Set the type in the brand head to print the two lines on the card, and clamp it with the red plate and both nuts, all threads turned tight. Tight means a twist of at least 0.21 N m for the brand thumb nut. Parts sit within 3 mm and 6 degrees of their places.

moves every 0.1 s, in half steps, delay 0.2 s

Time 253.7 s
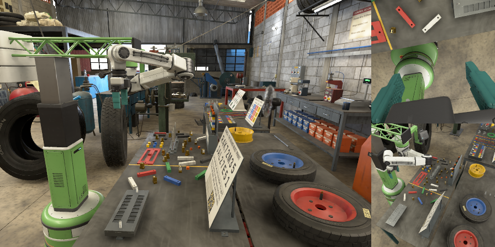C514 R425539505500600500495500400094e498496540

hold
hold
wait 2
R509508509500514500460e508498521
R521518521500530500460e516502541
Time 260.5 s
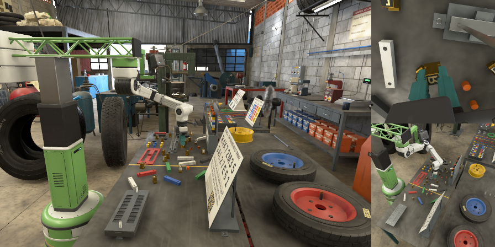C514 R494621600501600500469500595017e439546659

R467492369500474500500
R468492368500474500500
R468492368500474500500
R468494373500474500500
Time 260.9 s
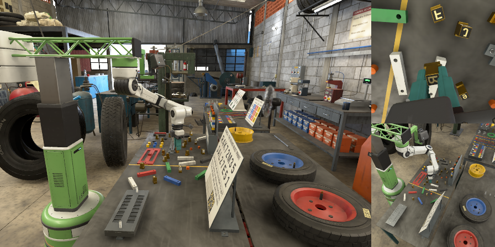C514 R487620572500600500452500588017e455557648

R469494379498474501500
R468492377498474501500e588528394
R468492371500474500500e606498381
R467494369500474500500e597494367
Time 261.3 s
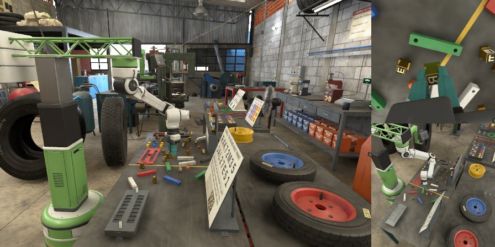C514 R481619545500600500436500577017e473568628

R468492368498474501500e579498361
R466492367498474501500e569490355
R467492369497474499500e549490351
R468492373499474498500e524506359
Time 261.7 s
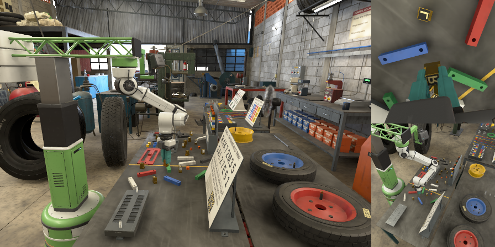C514 R474617517499600500423499564017e492566597

R471492378498474501500e504514369
R470494376498474501500e495510368
R468492371497474499500e487502366
R468492367499474498500e478496366
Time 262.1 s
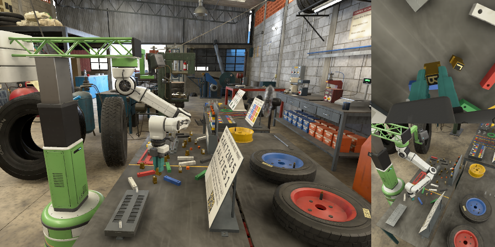C514 R467616490499600501412499548017e494567567

R468492368497474499500e469488370
R470492367497474499500e463482375
R471492369497472499500e458476378
R471492374498474501500e452472385
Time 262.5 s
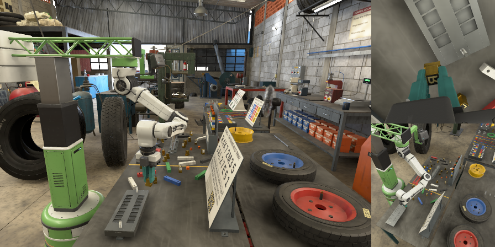C514 R460614462500600500405500530017e488565539

R474492379498476501500e446468395
R476496387497478499500e441466404
R478502402497480499500
R486506431497486499500
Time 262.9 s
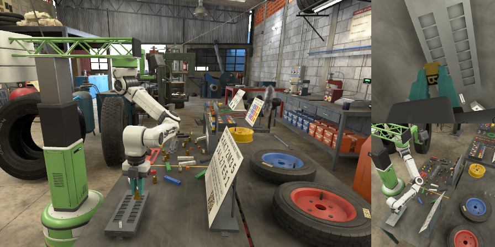C514 R453614436499600501401499512017e476558515

R497508462497492499500
R503504483
hold
hold
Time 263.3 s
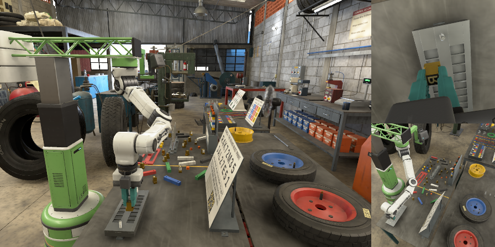C514 R451615426500600500400500505017e469556507

hold
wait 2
R500506500
R501512497
R501522497
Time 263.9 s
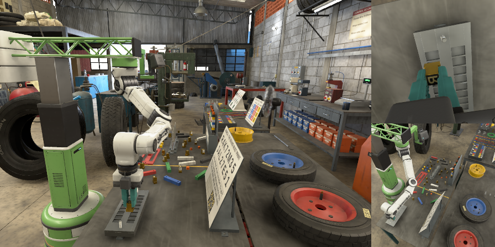C514 R451616426500600500400500505017e469556507

R501528497
R499532498
R499530498
R500522500
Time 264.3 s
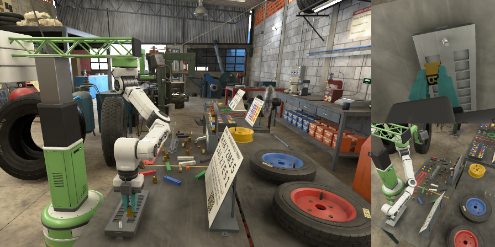C514 R451622425500600500400500505017e467558507

R500514500
hold
hold
hold
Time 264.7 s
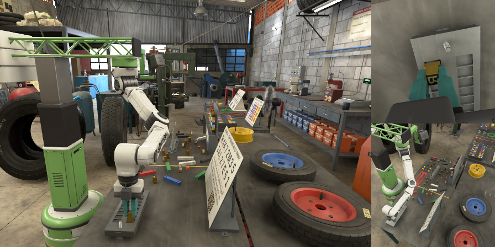C514 R451625425500600500400500505017e466559507

R500500500
R500502500
R498508501
R498512501
R500510500
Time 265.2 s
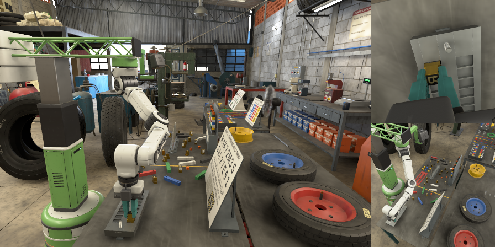C514 R451626425500600500400500505017e466560507

hold
hold
R500500500500500500510
R500500500500500500509
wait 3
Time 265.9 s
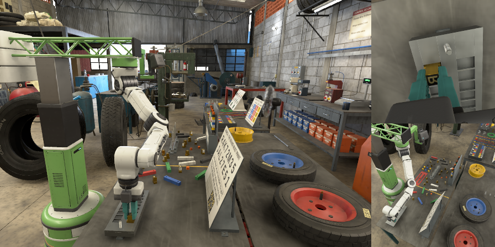C514 R451627425500600500400500505017e465560506

hold
R500494500
R500480500
R501466506500500500506
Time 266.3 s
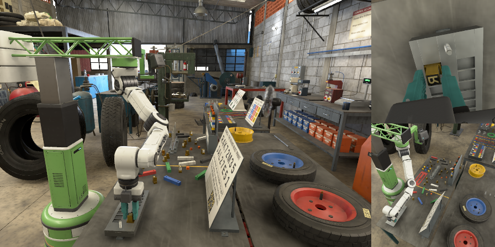C514 R451627425500600500400500505026e465560506

R506454517
R516456541500498500500e544496534
R526470572500494500500e560510562
R534486601502494499500
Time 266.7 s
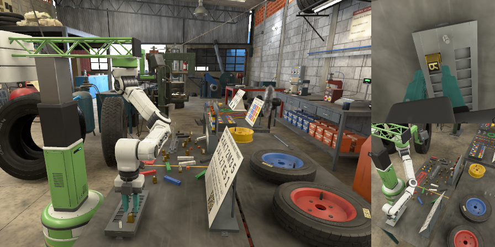C514 R453619429500600499400500504032e471559510

R538498622503494501500
R540504630501494502500
R538506631500492500500e544538625
R533506631502492499500e536530623
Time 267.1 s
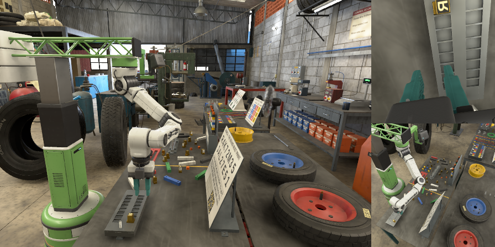C514 R461617453500600499400500500032e484567533

R529506626503494501500e538508617
R526506625503494501500e531500621
R526504630503492501500e519500629
R524506633503492501500e519484633
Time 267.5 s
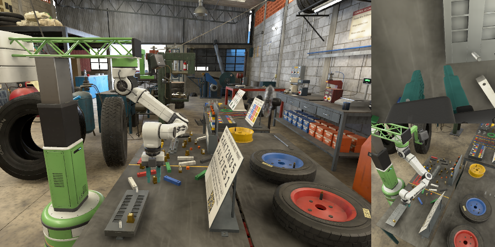C514 R467618481501600499400501494032e492570559

R523506636503494501500e511478640
R519506638503494501500e491486645
R515506638501492502500e472490647
R513506634501492502500e462484644
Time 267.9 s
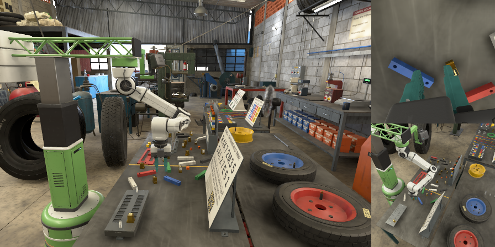C514 R472619509500600500401500489032e493567589

R510504629503494501500
R507504628502494499500
R505504632502492499500
R500506636501492502500
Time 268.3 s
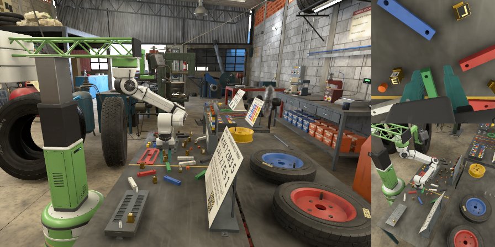C514 R474620537501600500401500484032e482563620

R498506635501494502500
R497504633501494502500
R493504631500494500500
R491508618502494499500e382450576
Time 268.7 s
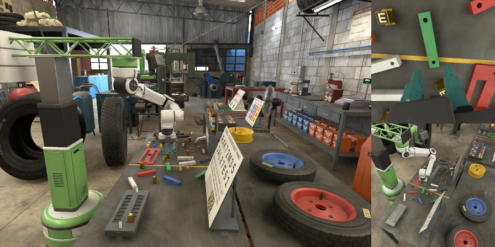C514 R474622566500600500402500479032e461552647

R491512596503494501500e400468551
R495518567501496502500e432480529
R497518539500498500500e461486517
R498514519
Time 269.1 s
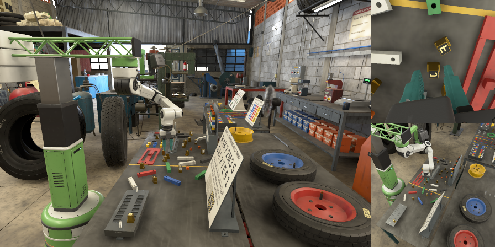C514 R472624587500600500403500475032e439544660

hold
hold
hold
R499516498500506500500
R499532498500512500500
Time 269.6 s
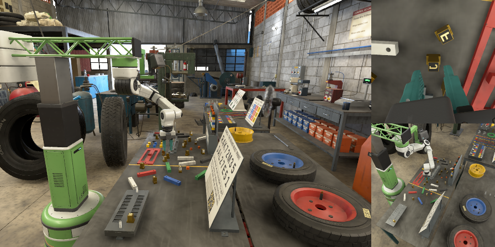C514 R472626590500600500403500475032e437543660

R499536498500510500500
R499532498500504500468
R499522498
R500512500
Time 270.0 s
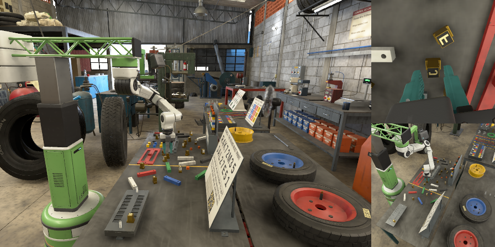C514 R472632589500600500402500481032e438546659

hold
hold
R500500500
hold
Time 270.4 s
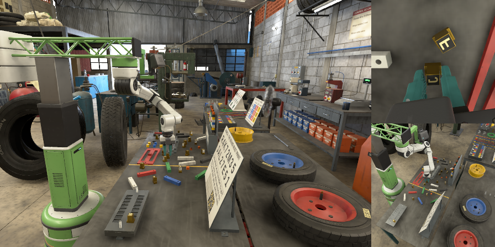C514 R472635589500600500402500480018e438547659

hold
hold
R500488500
R499472498
R497454490
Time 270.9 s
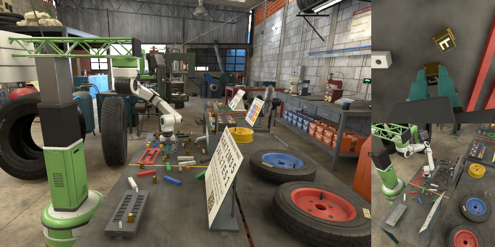C514 R472634589500600500402500480017e438547659

R496442478
R490448453500502500500
R485464429500504500500
R480480405500504500500
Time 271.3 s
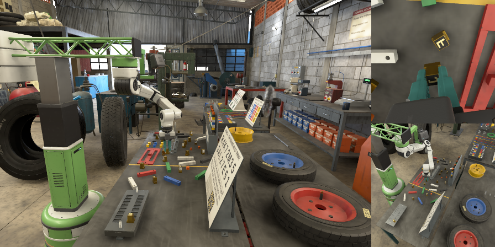C514 R471624584500600500402500481017e442544659

R477488391500504500500
R476490385500506500500
R476492387500506500500
R475492385500504500500
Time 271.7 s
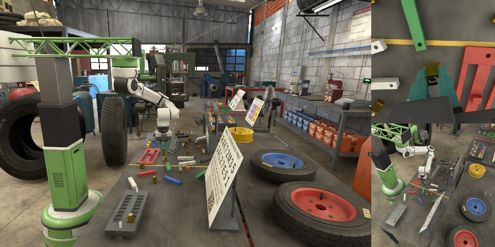C514 R467620562500600500401500485017e462556644

R476492383498504501500
R475492381498506501500
R476492383500506500500
R476492378499506498500
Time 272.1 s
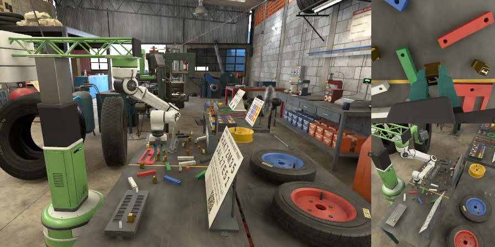C514 R461619537499600500401499488017e479571617

R473492373e536528346
R471490374500506500500e548488345
R474490375498506501500e562442345
R475490372497506499500e548434349
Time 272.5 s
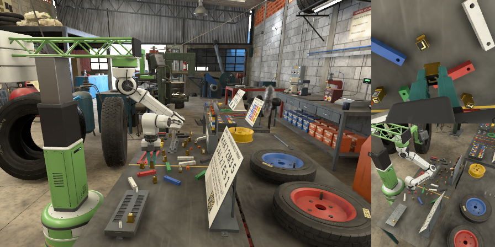C514 R455617510500600501400500492017e488575584

R474490370497506499500e514458357
R475490372498506501500e490478371
R476492378498504501500e480482383
R477492377497504499500e472478384
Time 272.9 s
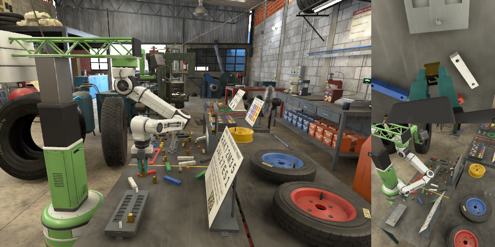C514 R450615483500600501400500496017e493566553

R477492371497506499500e464474386
R475492367497506499500e455470386
R476492369497506499500e446466391
R478492370497506499500e440464396
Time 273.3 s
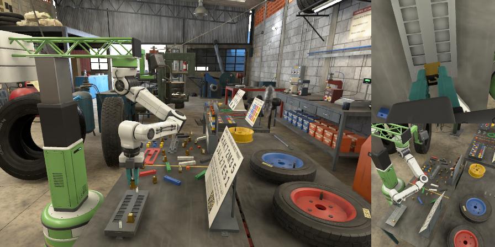C514 R444614456500600501400500500017e484561527

R479496376497506499500e432464404
R484508399e439474425
R491520427496504500500e447494451
R498536459
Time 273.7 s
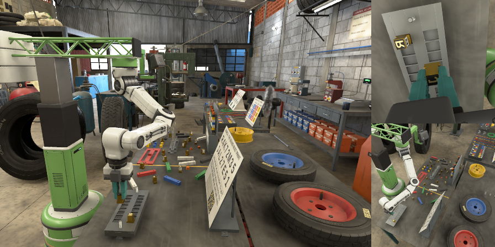C514 R438614431500600501400500504017e470554507

R502548481
R506542495
R506528499
R504512498
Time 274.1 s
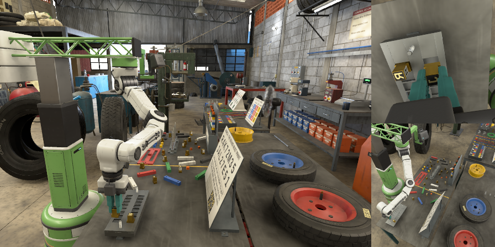C514 R438624426500600500400500505017e464557504

R502502499
hold
hold
hold
hold
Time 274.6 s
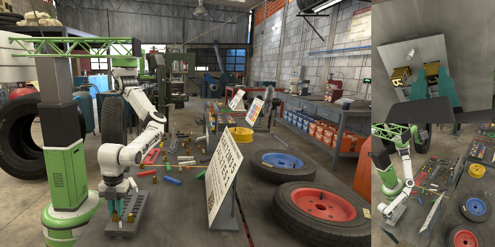C514 R438625426500600500400500505017e464558504

R500502500
R500508500
R500514500
R500510500
hold
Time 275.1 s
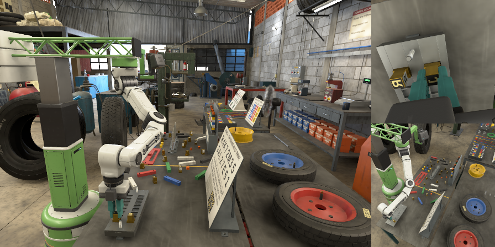C514 R438627426500600500400500505017e463559504

hold
hold
R500500500500500500510
R500500500500500500509
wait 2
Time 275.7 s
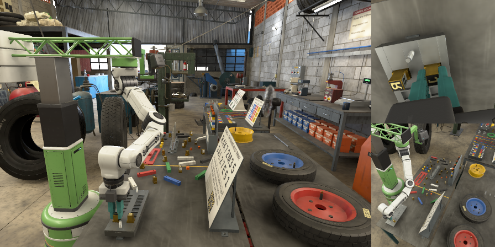C514 R438627426500600500400500505019e463559504

R498498501
R498488501
R501474502500498500506
R505456506500496500500
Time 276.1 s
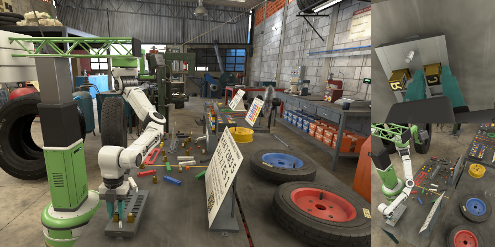C514 R438627426500600500400500505026e463559504

R509444518502492499500
R518452540500480500500e545492532
R528470566500466500500
R542490593501454502500
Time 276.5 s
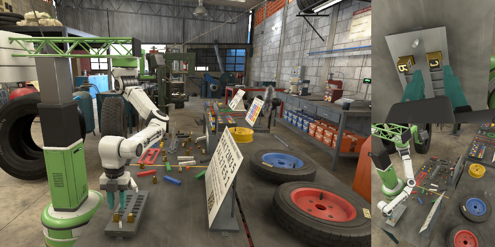C514 R440617430500600499400500497032e470556508

R548500610501444502500
R552504619502440499500e557544610
R551506622502438499500e546542616
R549504621503438501500e545526618
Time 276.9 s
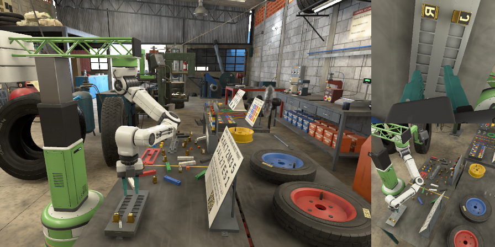C514 R450615452500600499409500460032e482565528

R547504622501438502500e543512619
R546506625503438501500e541500623
R545506623503440501500e535492625
R543504619503442501500e524490624
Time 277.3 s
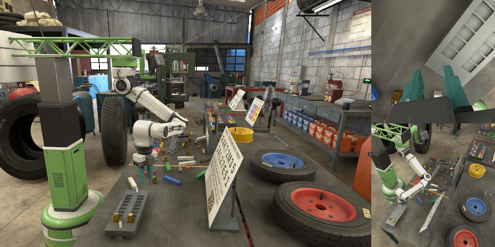C514 R460616478500600499436500423032e492568554

R541504616501442502500e507502626
R540504616500442500500e500492631
R538506622502440499500e491486636
R540504625503438501500e472494641
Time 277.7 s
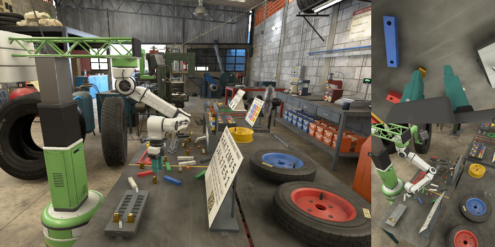C514 R469617503500600499474499403032e494567582

R540504625501438502500e452504642
R538504626501438502500e437502638
R536504627503440501500e425498633
R535504625502440499500e414494623
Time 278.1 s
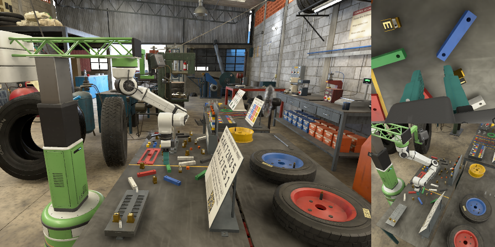C514 R477618530500600499519499402032e485566612

R532504624500438500500e405490614
R531504625500438500500e399488603
R531504625501440502500e397488589
R529504622503442501500e400486574
